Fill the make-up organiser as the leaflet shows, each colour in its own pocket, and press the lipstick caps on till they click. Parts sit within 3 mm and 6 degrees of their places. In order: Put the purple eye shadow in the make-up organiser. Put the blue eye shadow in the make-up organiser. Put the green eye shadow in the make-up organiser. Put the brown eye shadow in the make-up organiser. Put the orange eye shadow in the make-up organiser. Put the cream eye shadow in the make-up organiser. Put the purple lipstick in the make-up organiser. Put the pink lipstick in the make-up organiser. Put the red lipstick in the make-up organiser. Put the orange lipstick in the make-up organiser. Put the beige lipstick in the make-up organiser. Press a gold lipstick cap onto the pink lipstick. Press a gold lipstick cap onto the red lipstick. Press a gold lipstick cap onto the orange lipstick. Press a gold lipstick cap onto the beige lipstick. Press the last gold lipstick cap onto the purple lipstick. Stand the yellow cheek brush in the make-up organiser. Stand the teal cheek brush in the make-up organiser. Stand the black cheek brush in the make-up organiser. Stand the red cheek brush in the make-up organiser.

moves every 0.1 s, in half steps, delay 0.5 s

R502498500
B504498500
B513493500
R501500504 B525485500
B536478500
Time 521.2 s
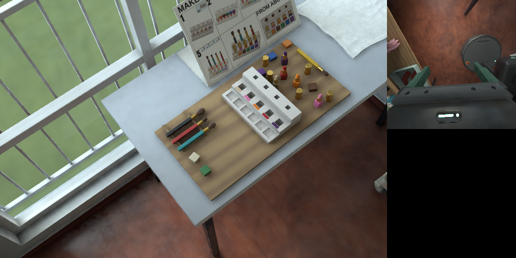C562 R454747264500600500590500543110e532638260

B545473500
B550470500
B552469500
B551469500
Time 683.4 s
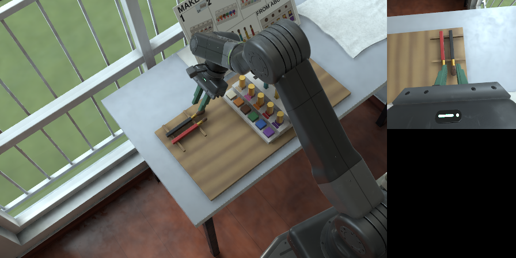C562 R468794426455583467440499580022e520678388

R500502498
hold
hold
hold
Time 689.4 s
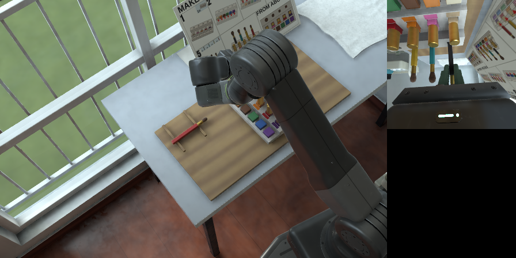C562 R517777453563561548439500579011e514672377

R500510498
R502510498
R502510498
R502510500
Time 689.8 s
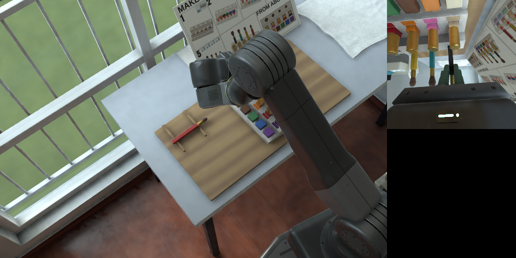C562 R518780453563561548439500579011e514673378

R500510500
R500508500
R500508498
R502508498
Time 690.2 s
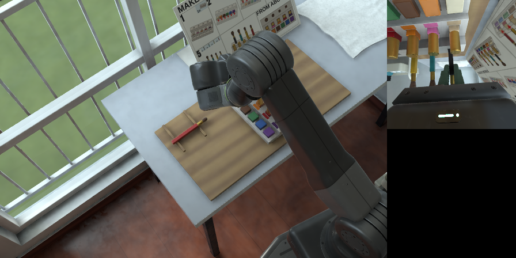C562 R518782453563561548439500579011e513675379

hold
hold
R502498498
hold
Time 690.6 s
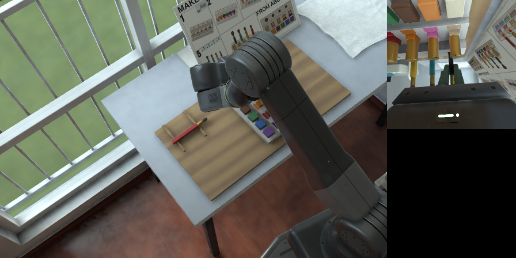C562 R517785453563561548439500579011e512677380

hold
hold
R500498500500500500510
R500498500500500500506
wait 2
R502500498
hold
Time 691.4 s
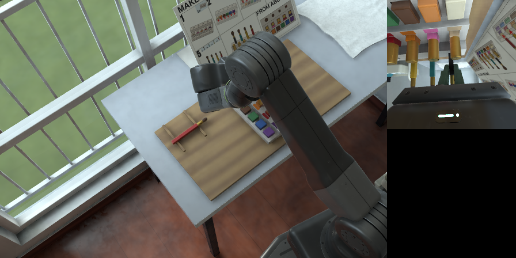C562 R517785453563561548439500579011e512677380

hold
hold
R491488491
R478482481497500504500
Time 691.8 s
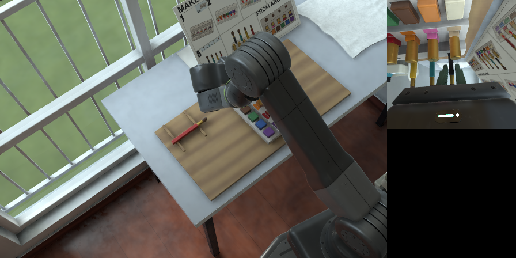C562 R517785453563561548439500579017e512677380

R464486469487500518500
R455494463475500535505
R449502461466500544500
R449508461463500547500
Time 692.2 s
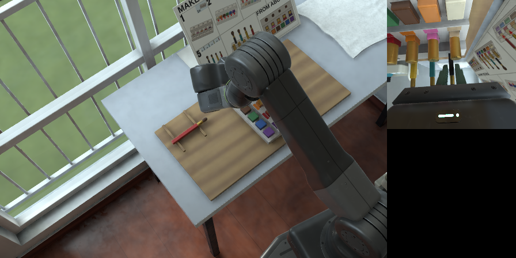C562 R517784453563561548439500579017e512676379

R449512461463502549500
R449510461463502549500
R449512459461500549500
R449512459461500549500
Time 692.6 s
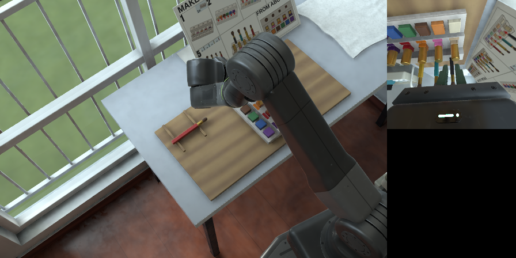C562 R507783446548580537439500579017e514669373

R447512458461500549500
R446514456461500549500
R444518454461500551500
R442520453463502549500
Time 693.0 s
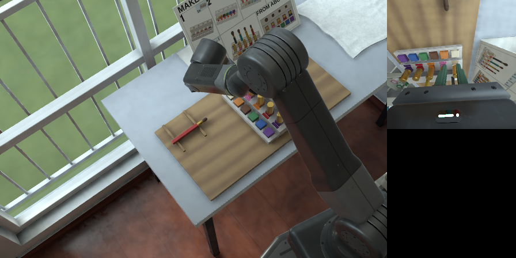C562 R496786437516598512439500579022e519664372

R440526451463502547500
R440534451468500542500
R453536461478500529500
R468532471488500516500
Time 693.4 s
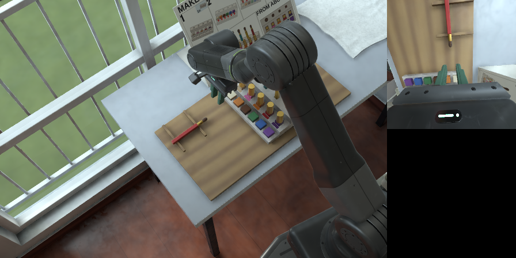C562 R484789428480597485439500579022e523666377

R482526481493500507500
R490518488
R495510493
R499504496
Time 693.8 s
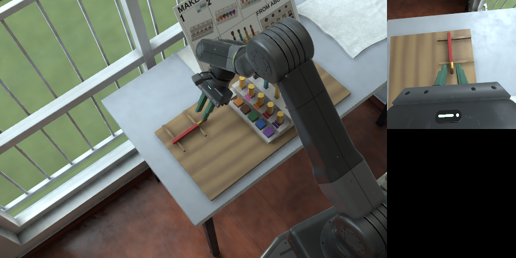C562 R471796419454582466440499580022e522674385

hold
R502500498
hold
hold
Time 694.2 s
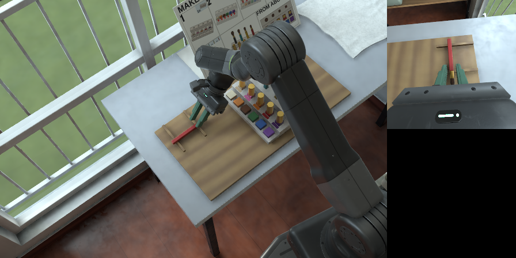C562 R468800417451579463440500580022e520677387

R497504494
R493510489
R491514489
R493512493
R495508495
R499504496
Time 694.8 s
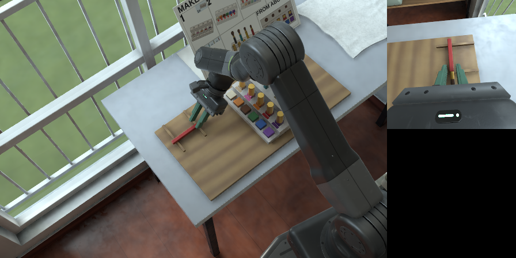C562 R468801416451579463440500580022e519678387

hold
R500500498
R500500500502498500478
hold
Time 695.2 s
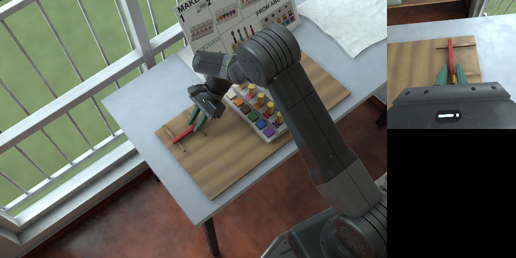C562 R466803415451579463440500580022e517680387

R502498498500500500500
hold
hold
hold
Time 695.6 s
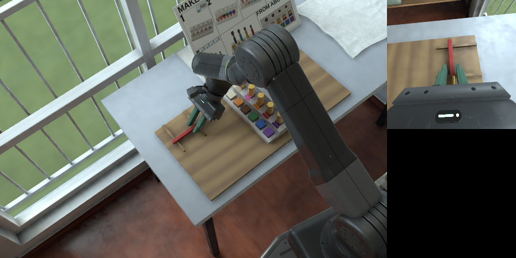C562 R466804414451579463440500580022e517680387

hold
hold
R502480500
R504460501
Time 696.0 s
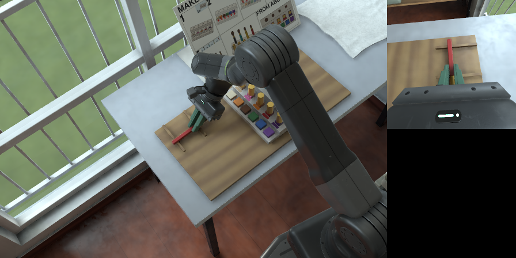C562 R466804414452579463440500580011e517680387

R512432500505500495500
R522414501508500489500
R540406504515500480500
R560410506522500473500
R578418509529500464500
R593430511532500456500
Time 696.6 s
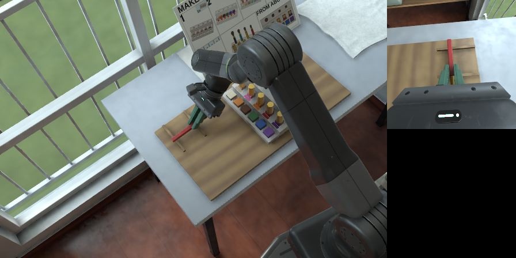C562 R467796415453581464440500580011e519674384

R601444512535500450500
R605456515537500449500
R605466513539498449500
R607472513539498449500
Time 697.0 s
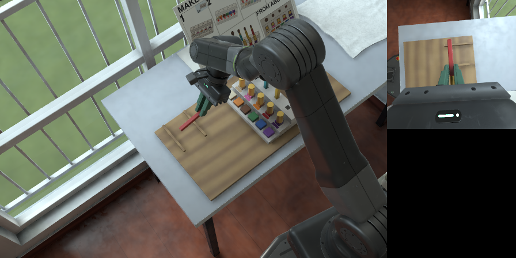C562 R479777416469592478440499580011e527657369

R607478513539500449500
R605484515539500449500
R605490515539500449500
R603496512539500449500
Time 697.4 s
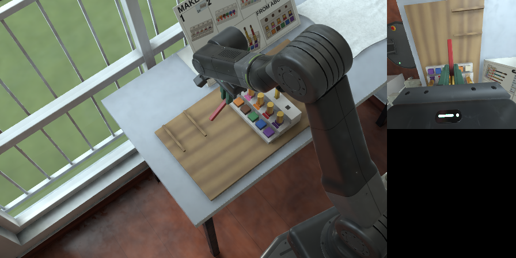C562 R500767419504600503439500580011e533648356

R599508512537500451500
R589520511535500454500
R558534506522498471500
R524540501510498487500
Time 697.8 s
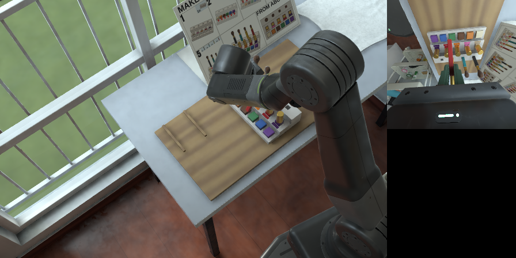C562 R523764422539587530439500580011e534646352

R508534497
R505524497
R502512498
hold
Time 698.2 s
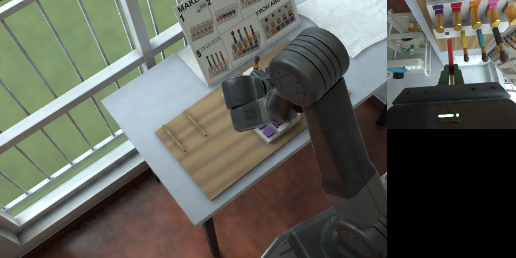C562 R540768424562563548439500579011e529652360

hold
R502500498
hold
hold
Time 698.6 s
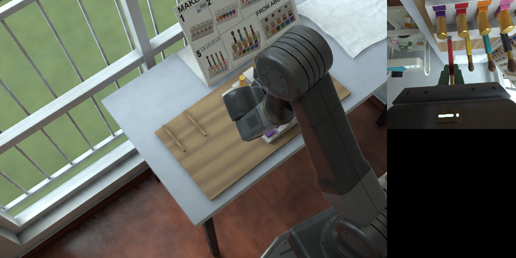C562 R541773424563561548439500579011e525655364

hold
R500500498
R502504498502500498500
R502508498
R502508500
R500508500
R500510498
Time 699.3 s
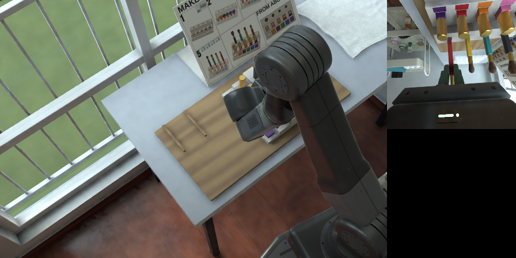C562 R541774424563561548439500579011e525655364

R502512498
R502510498
R502508498
R502508500
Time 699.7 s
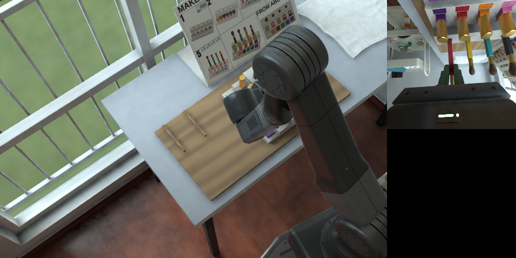C562 R541775424563560549439500579011e524657366

R502508500
R502510498
R502510498
R502510498
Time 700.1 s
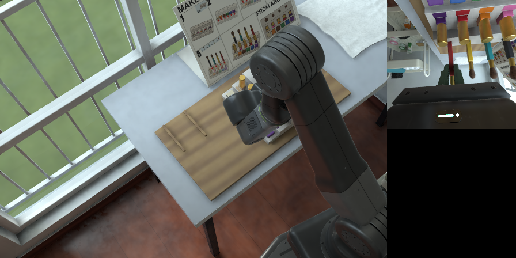C562 R541778424563560549439500579011e523659367

R502508500
R502508500
R502510498
R502510498
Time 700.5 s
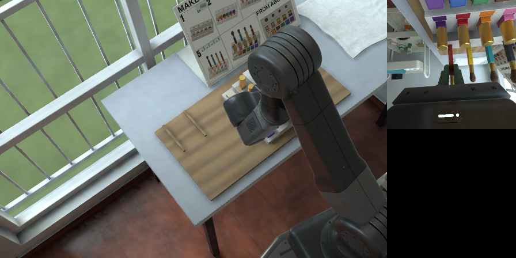C562 R541780424563560549439500579011e522660369

R500510498
R500508500
R500508500
R502508498
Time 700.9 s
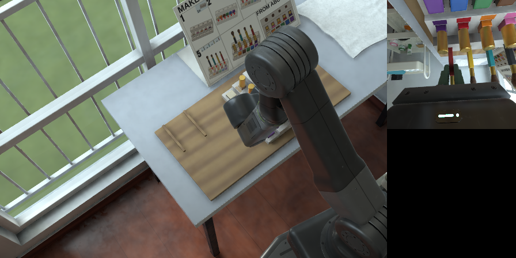C562 R541782424563560549439500579011e521662370

hold
hold
hold
R502500500500502500510
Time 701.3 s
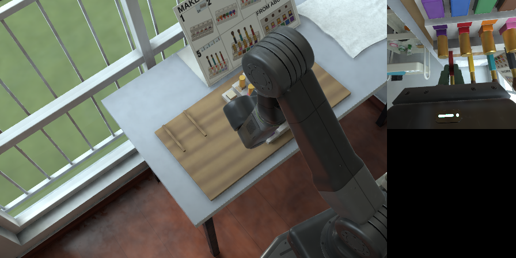C562 R541784424563560549439500579011e520663371

R502500500500502500506
hold
hold
hold
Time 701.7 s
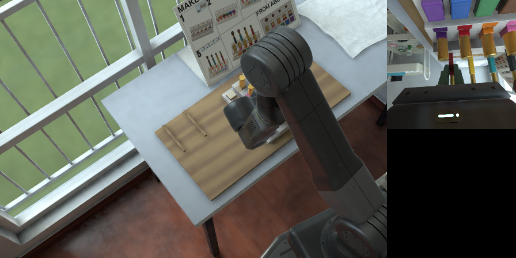C562 R541785424563560549439500579011e519664372

hold
hold
R500498498
hold
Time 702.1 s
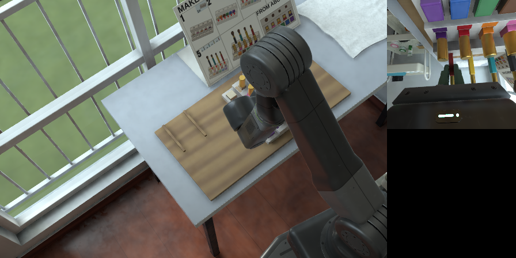C562 R541785424564560548440500580011e519664372

hold
hold
R493490491
R482478481
R479462465
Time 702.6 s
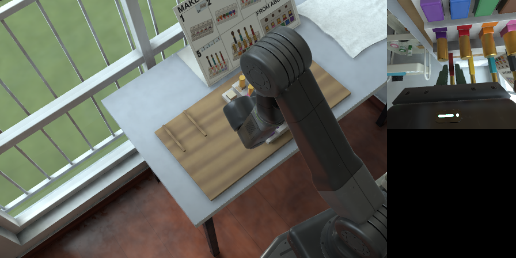C562 R541785424564560548440500580017e519664372

R482450453500500500540
R490446444500500500540
R498448443500500500540
R501454452500500500540
R499464464500500500528
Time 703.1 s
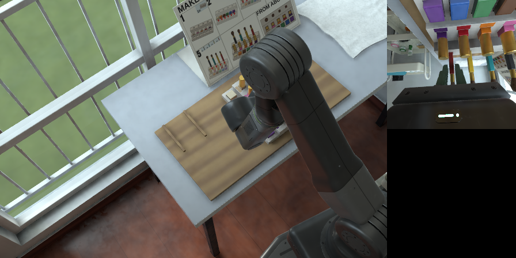C562 R538782421564560548439500580017e519661366

R500476474
R499484482
R499490490
hold
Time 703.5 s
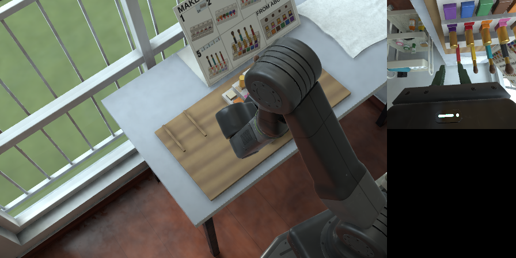C562 R536771410563560549439500579053e522652353

hold
hold
hold
hold
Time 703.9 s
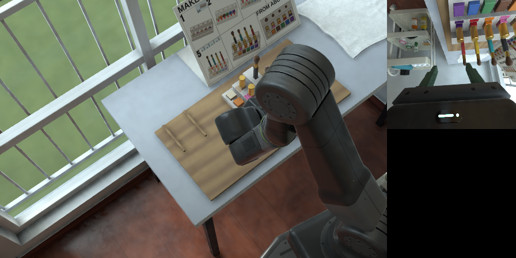C562 R535766405563560549439500579070e524649348

hold
hold
hold
hold
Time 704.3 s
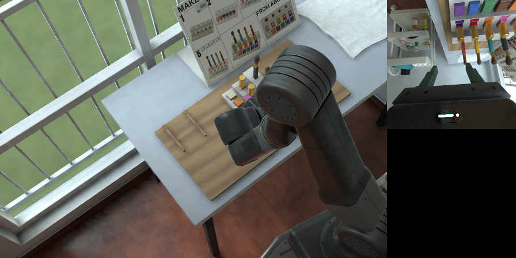C562 R535766405563560549439500579070e524649348

hold
hold
hold
hold
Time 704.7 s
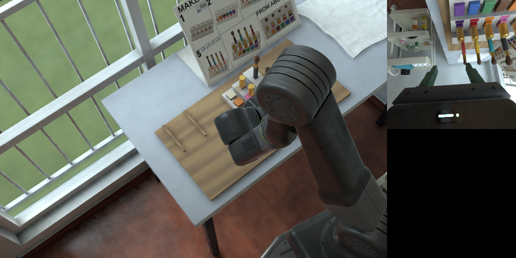C562 R535766405563560549439500579070e524649348

done
